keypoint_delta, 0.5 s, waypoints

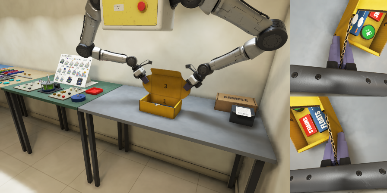R 273 336 1013, -45 79 42, 70 2 72, 2. L 14 336 1148, 59 80 -13, -19 -2 -98, 2. Base. Camera 503, 1 37 93, 100 -2 0

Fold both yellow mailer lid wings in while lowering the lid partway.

R435500468584501557588501530 L511499430499502599475502587 B500500500
